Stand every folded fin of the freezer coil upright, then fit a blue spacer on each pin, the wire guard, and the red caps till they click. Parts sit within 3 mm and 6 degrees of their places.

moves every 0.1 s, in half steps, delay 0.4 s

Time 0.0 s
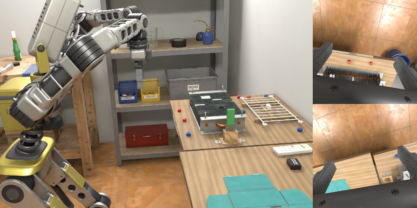C522 R482595542500600500502500600110e448551480 L472595625500600500502500600110e412551663

hold
B500500504
B500500514
B500500528
R499500502 L499500502 B500500542
B500500553
R499500502 L499500502 B500500562
L499500502 B500500569
R501500503 B500500574
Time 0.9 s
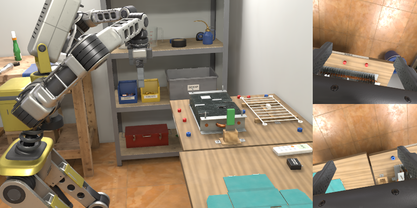C522 R482595548500600500496500600110e451551482 L468595630500600500496500600110e407551664

L497500501 B500500575
B500500573
B500500568
B500500561
B500500552
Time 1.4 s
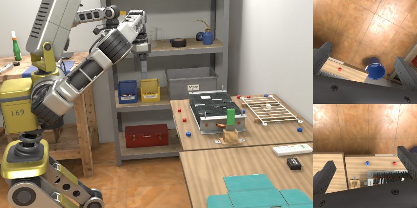C522 R480595574500600500471500596110e466551501 L446595650500600500471500596110e380551667

L502500499 B500500540
R500500497 B500500527
B500500513
L504500499 B505500508
R502500499 B515500513
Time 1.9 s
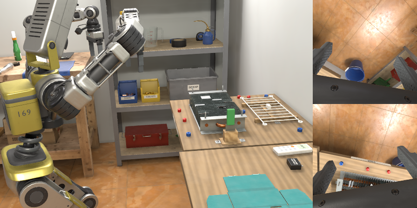C522 R473595596501600500450500587110e475551523 L421595662500600500450500587110e352551664

B529501525
R502502503 L501502504 B542501537
B552502547
B558503553
R499500503 B562503556
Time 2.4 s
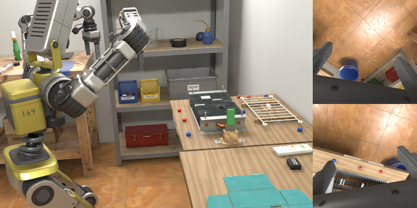C522 R473594603501600500445500583110e480551531 L418595666500600500445500583110e347551663

R499500503 B562503556
L500500500 B558503553
B551503547
B542502539
B530501528
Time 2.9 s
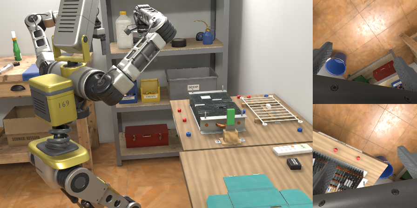C522 R486595638500600500430500572110e504551565 L420595689500600500430500572110e350551672

B517500516
R501498496 L501498496 B506500503
B503500491
B507500479
B514500468
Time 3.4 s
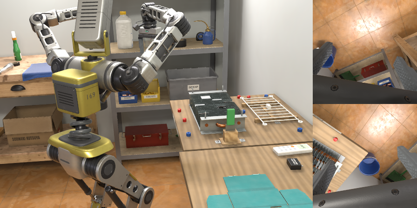C522 R491595666500600500421500561110e521551600 L419595707500600500420500561110e352551680

R502502501 L503502503 B520499458
B524499450
B528498442
R502500499 L502500499 B531498434
B533498428
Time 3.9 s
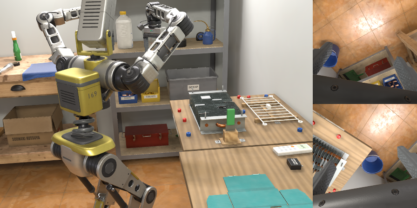C522 R499595665501600500425500566110e524551599 L430595711500600500425500566110e359551687

B535498424
B536498422
B536497421
B536497422
B535497424
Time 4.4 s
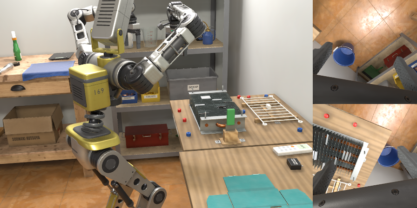C522 R526595656500600500443500582110e534551587 L470595717500600500443500582110e394551710

B533498428
L500500500 B530498433
B527498439
B524499447
B520500457
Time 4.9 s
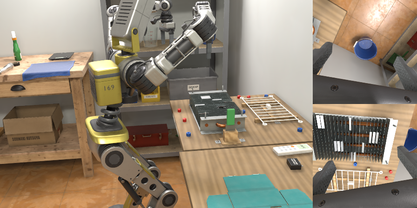C522 R554595637500600500469500595110e542551568 L518595712500600500469500595110e444551727

B515500467
L496500502 B510499478
R497500501 B505500489
R498500504
hold
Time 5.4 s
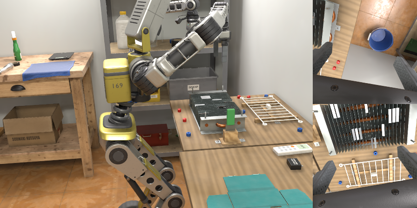C522 R570595620500600500489500599110e544551554 L550595700500600500489500599110e482551730

hold
hold
L500500500
hold
hold
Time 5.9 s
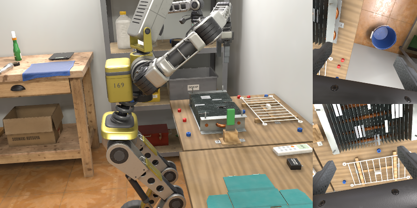C522 R571595617500600500492500600110e544551551 L553595699500600500492500600110e490551730

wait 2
L500500504500498500500
L498498512499496497500
L496496521499494497500
L492496528499492497500e478504507
L491498534497490496500e473506509
L489498539496488495500e469512511
L488498545496486495500e468516515
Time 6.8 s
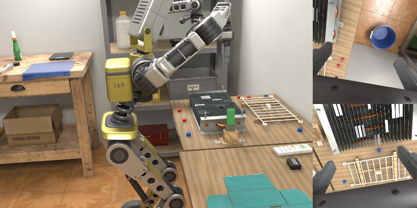C522 R572595617500600500492500600110e544551551 L553595700501600500490500600110e489552731

L485500551496484495500e467520516
L482504552496484495500e463526519
L481510553494484495500e460532520
L479514554491484495500e462536521
L478518552489484494500e465542520
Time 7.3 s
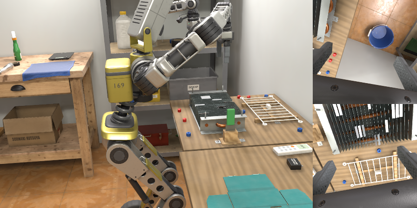C522 R572595617500600500492500600110e544551551 L551594709505600497480504598110e482555734

L480526548488484496500e467546519
L481532544488486498500e474550520
L487536538486490497500e483554520
L491542529486492497500
L496546521487494500500e493558517
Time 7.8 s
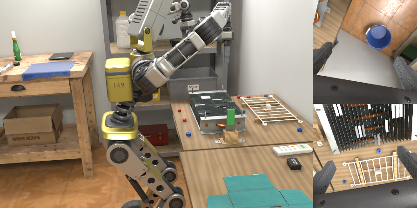C522 R572595617500600500492500600110e544551551 L545597724511599490466513593110e471564739

L502548513487498500500e503558515
L509550505486502502500e515558515
L516548495487504502500e520556513
L522544484490508502500e532552512
L527540478493510501500e536546510
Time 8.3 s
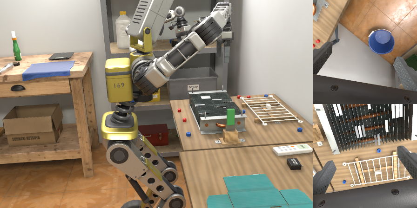C522 R572595617500600500492500600110e544551551 L542607733514597478458526587110e467579745

L532536474496512503500
L534532470498514504500e550534503
Re500496500 L535524467501516503500e552522500
L536518465504518502500e552512500
Re499498502 L540510462509518500500e556504496
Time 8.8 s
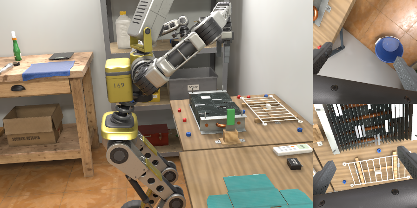C522 R572595617500600500492500600110e544552551 L547620731512594467462535586110e473594748

Re498500504 L536508465511518501500e553496494
L532502469512516502500e550492495
Re500496500 L530496473513516500500e548484491
Re503506499 L528494476515514501500e541480490
L526492480516512499500e538476488
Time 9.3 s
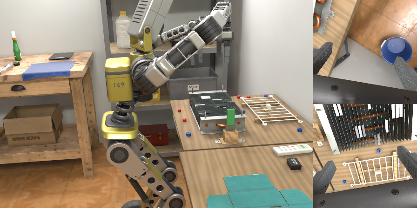C522 R572595617500600500492500600110e544551551 L557626722505595468475532591110e487599748

L523488485516510499500e533474488
L520486488516510499500e531476489
L516486490516508499500e523476490
L513488493514506498500e518478491
L511488497512506499500e516478490
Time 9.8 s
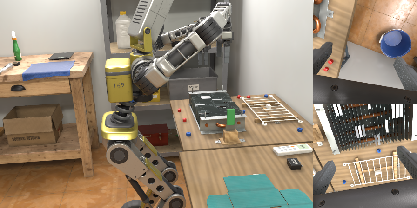C522 R572595617500600500492500600110e544552551 L565625715500598481488519597110e500595745

L510490498512504499500e514478491
L508492497510502498500e510486494
L505494498507502499500e507488495
L503496499
hold
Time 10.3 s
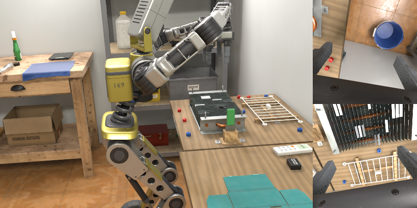C522 R572595617500600500492500600110e544551551 L569621712499600494495505600110e506588742

hold
hold
R499508479500500500460
R500516453500502500460
R502524422500502500460
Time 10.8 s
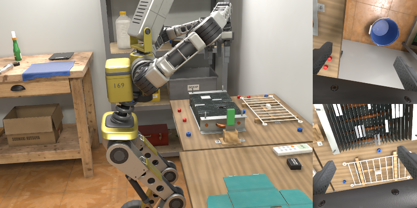C522 R572595617500600500492500600110e544552551 L570620712500600500497500600110e508586741

R501530403500502500470e481520411
R501534394e475524406
R499532394499504502500e471532408
R499534394499504502500e467538413
R499534394e462540417
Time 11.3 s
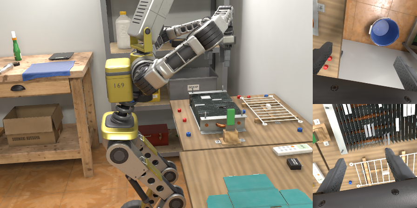C522 R572599605501600500493500600055e544554542 L570620712500600500496500600110e508586741

R502532393500502500500e457542421
R502536397500504500500e456546430
R500550417e463546445
R499562441
R500556470
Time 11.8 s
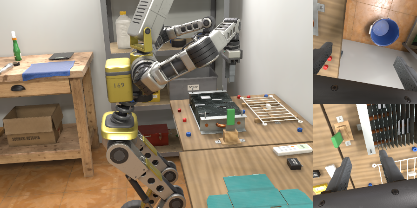C522 R572608576500600500495500600050e535563518 L570620712500600500496500600110e508585741

R500540491
R500522500
hold
hold
hold
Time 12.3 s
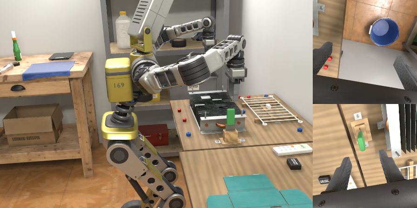C522 R572621560500600501496499600050e526574504 L570620712500600500496500600110e508585741

E491507
E468526
E440549
E421565
E422563
E445544
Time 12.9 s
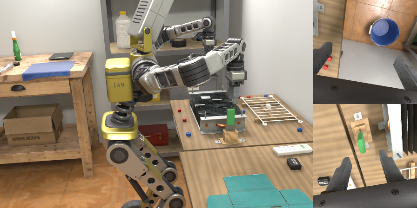C522 R572623560500600500496500600050e527575503 L570620712500600500496500600110e508585741

hold
hold
hold
hold
hold
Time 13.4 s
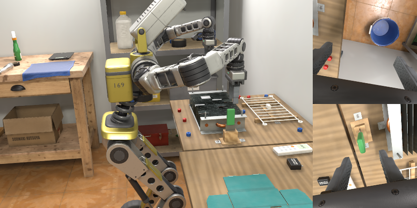C522 R572623560500600500496500600050e527575503 L570620712500600500496500600110e508585741

hold
R496516498500500500484
R491534493
R489552489
R491562491500498500500
R492568495e498516496
R496568498e502514498
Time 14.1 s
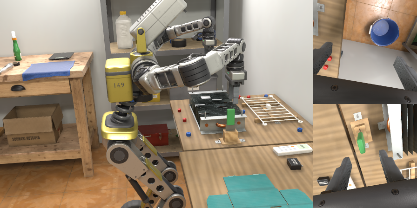C522 R571624560500600500496500600038e526576503 L570620712500600500496500600110e508585741

R500556500
R500544500 L500500500
R500524500
hold
hold
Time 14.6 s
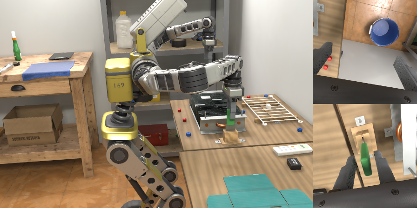C522 R569641558500600500495500600034e525581501 L570620712500600500496500600110e508585741

R500500500500500500466
hold
hold
hold
R500496500
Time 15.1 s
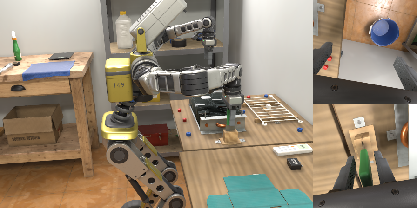C522 R569647558500600500495500600034e526583501 L570620712500600500496500600110e508585741

R500480500
R500458500
R500428500
R500410504
R499422528
R501448556e531456537
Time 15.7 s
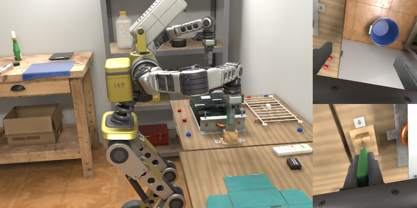C522 R569645558500600500495500600011e526583500 L570620712500600500496500600110e508585741

R501474580e546454552
R501492597e555462563
R501502604e558468571
R500504606
R501502604
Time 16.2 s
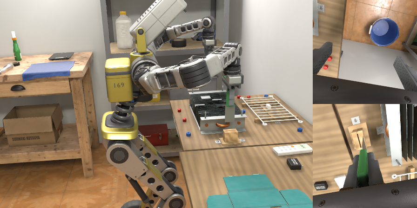C522 R569627564500600500495500600011e528575504 L570620712500600500496500600110e508585741

R501502602
R500502592e537484580
R499502576e526486569
R500508544
R501514516
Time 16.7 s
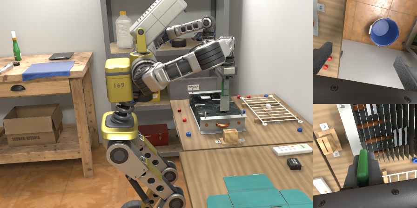C522 R569626591500600500496500600011e543567524 L570620712500600500496500600110e508585741

R500512500
hold
hold
hold
R500514500
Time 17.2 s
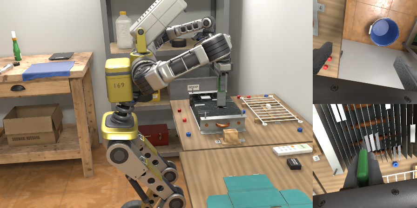C522 R569628608500600500496500600011e550565538 L570620712500600500496500600110e508586741

R500528502
R499524512
R498508524
R498484520
R499468508
